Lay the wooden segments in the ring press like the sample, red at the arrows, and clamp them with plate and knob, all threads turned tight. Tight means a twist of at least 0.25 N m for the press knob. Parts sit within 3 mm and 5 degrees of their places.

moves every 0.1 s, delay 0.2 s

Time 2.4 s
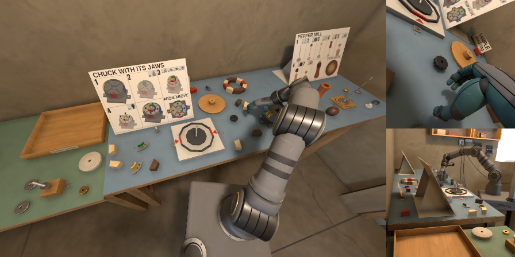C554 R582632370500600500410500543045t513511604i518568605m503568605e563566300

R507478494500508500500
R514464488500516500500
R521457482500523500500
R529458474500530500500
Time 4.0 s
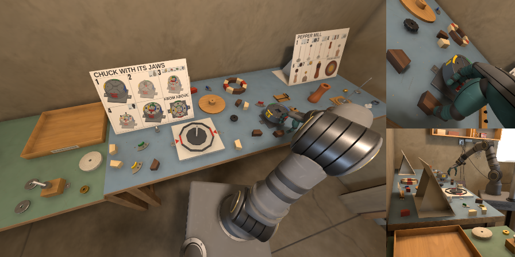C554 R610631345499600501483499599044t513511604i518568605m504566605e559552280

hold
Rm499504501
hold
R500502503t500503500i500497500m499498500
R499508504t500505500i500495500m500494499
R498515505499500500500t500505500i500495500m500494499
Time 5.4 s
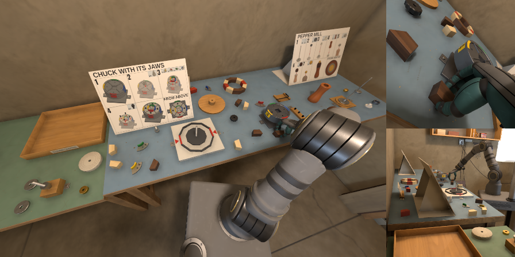C554 R609641345500600500486500599023t513519605i518556605m504553605e561553283

R496488501t501512498i500495499m500497500
R490475500t502523494i499491496m500494498
R475463498499501500500t503530490i499486494m500492497
R457459494498502500500i499484493m500491496
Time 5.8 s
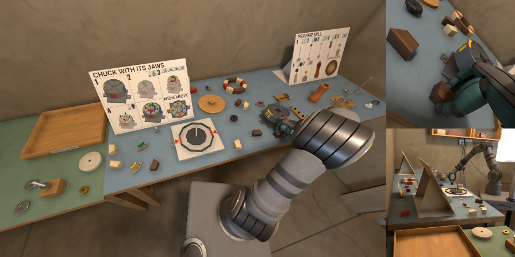C554 R609639345500600500486500599021t513519605i518553606m504552605e559552281

R438465491498503500500i500483493m500489496
R424474489497503500500
R416485487497504500500
R412493488497504500500
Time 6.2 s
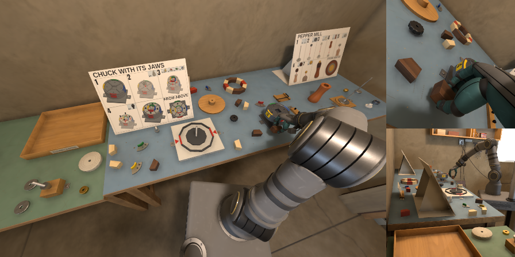C554 R595628344501600499488501599019t513521605i518553605m503552605e549547267

R411497491497505500500
R411499496496505500500
R412500505496505500500
R413500514496505501500
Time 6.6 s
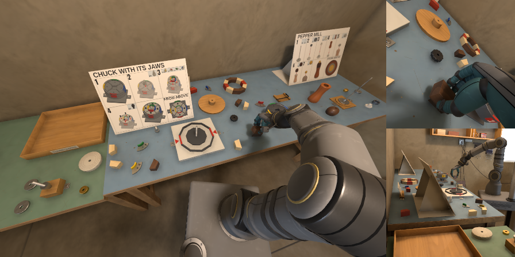C554 R568625340501600496493504600019t513521605i519553605m503552605e540546251

R414501523497505501500
R416500530497505501500
R418500533497505501500
R421500534498505501500
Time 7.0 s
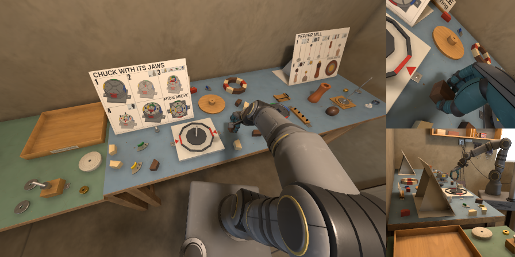C554 R541625345501600491498509600019t513521605i519553605m503552605e537546252

R429501531
R438501528499503502500
R452503522
R464504517
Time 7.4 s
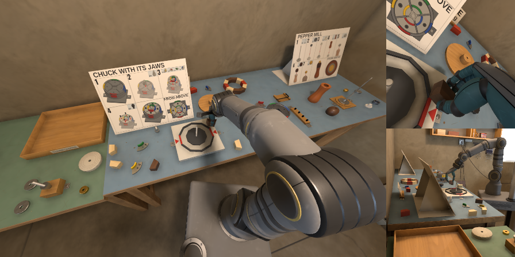C554 R518626354501599488502512599019t513521605i519553605m503552605e539546266

R479504510
hold
R496501502500501500500
hold
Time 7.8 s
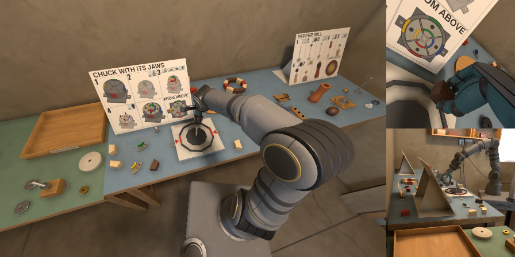C554 R506627359500599487503513599019t513521605i519553605m503552605e541548274

hold
hold
hold
hold
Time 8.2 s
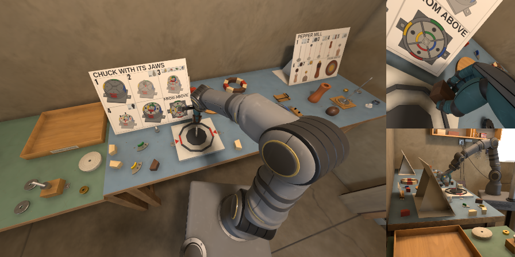C554 R505627360500599488504512599019t513521605i519553605m503552605e541548275

hold
R502500500
hold
hold
hold
R501499501
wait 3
R499507500499496497500t503528490i498484494m501489495
R498514499498492494500
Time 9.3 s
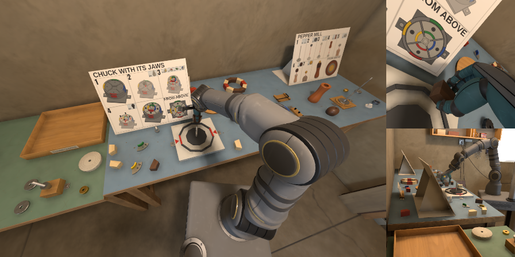C554 R506627360500599488504512599019t513521605i519553605m503552605e541548275

R498519495497492494500
R499519492
R500515492
R500511495
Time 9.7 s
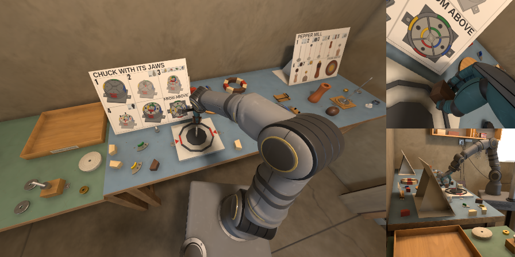C554 R505631359505599486498515599019t513521605i517553605m504552605e541548277

R501507500
R501504503501500500500
R501503502505500500500
R501503499509500500500
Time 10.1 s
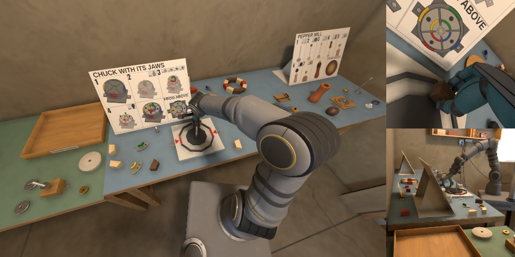C554 R505634357507599485497515599019t513521605i517553605m504552605e541549278

R501504497510500500500
R501504497509500500500
R500503498506500500500
hold
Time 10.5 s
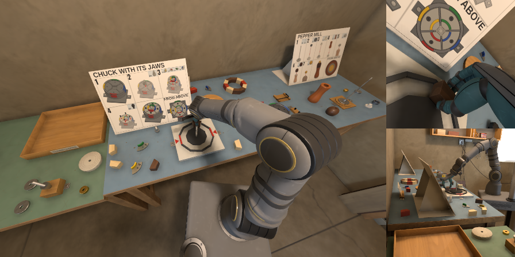C554 R505636358507600493497507600019t513521605i517553605m504552605e540548275

hold
R501500500
hold
hold
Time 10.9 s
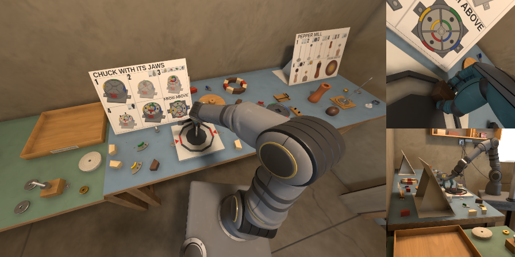C554 R505636357507600497497503600019t513521605i517553605m504552605e539548274

R501500500t501515496i500492497m500494497
Rt499500500i500499500m500499500
Rt500499500i500501500m500501500
Rt500499500i500502500m500502500
Rt500499500i500502500m500502500
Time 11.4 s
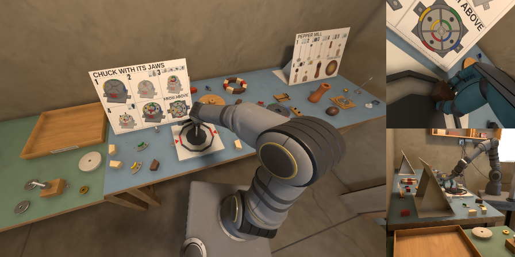C554 R505636357507600497497503600022t513518605i517554605m504553605e539548274

Rt500498500i500503500m500503500
Rt500493499i500508500m500510500
Rt500491499i500514500m500513500
Rt500494500i500514500
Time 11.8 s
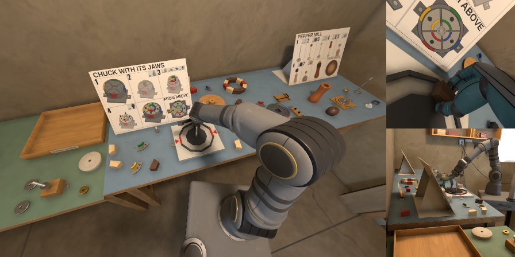C554 R505636357507600497497503600029t513516605i518558605m504557605e539548274

Ri500506500
hold
hold
R501493500t500501500
R501481500
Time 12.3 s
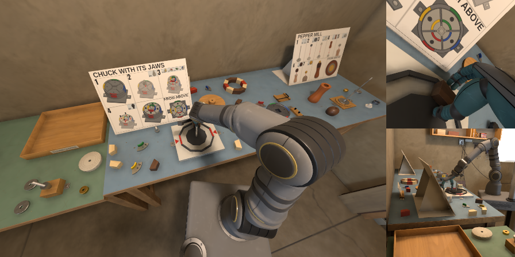C554 R505636357507600497497503600046t513510605i518569605m504568605e539548274

R500463499500498500500
R498445497500495500500
R488441485500488501500
R472451467500478501500
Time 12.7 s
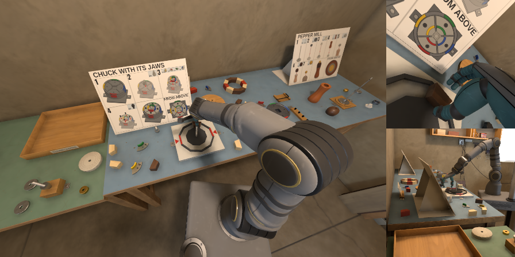C554 R505627357507600497496503600045t513511605i518569605m504568605e539547269

R458468451500470502500
R450484441500463502500
R448493438500460503500
R448497438499459503500
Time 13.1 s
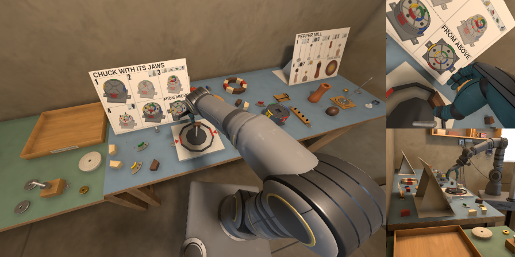C554 R495615345506600500470502595045t513511605i518569605m504568605e536546253

R449500439499459503500
R449503439498459503500
R451511440498459503500
R453522443498460503500
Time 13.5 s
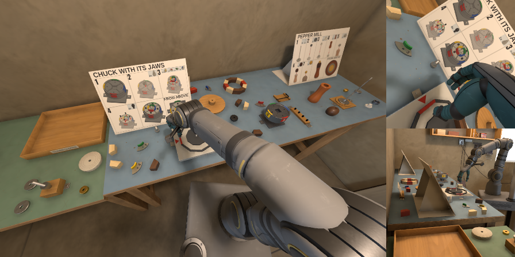C554 R478614326504600502432501573045t513511605i518569605m504568605e540547246

R459533450498464502500
R467540459498470502500
R475540469498477501500
R483536478498484501500
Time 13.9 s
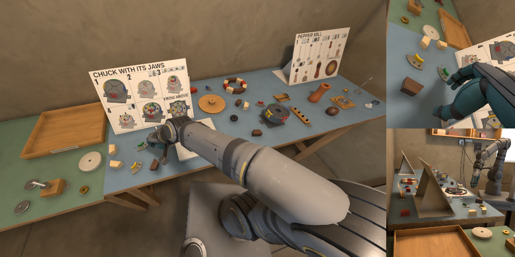C554 R464622310501600501409500541045t513511605i518569605m504568605e542546251

R489526486499490501500
R495516493
R499507497500497500500
hold
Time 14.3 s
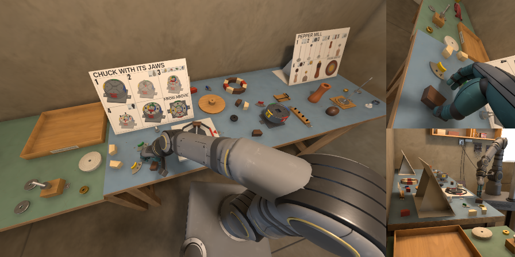C554 R459632304500600500404500528045t513511605i518569605m504568605e539546257

hold
hold
R499506502t500503500i500497500m500497500
R499512503t500505500i500495500m500495500
R498517503500499500500i500495500m500495500
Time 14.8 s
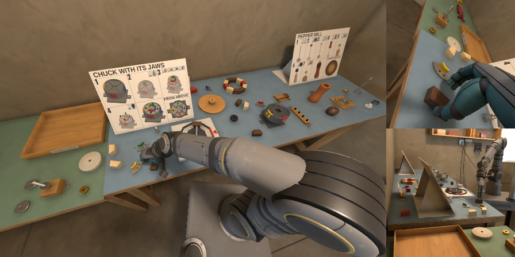C554 R459632304500600500404500527045t513511605i518568605m504568605e539546258

R499519503t500505500i500495500m500495500
R500517502t500505500i500495500m500495500
R501514501i500495500m500495500
R501509500t500505500i500495500m500495500
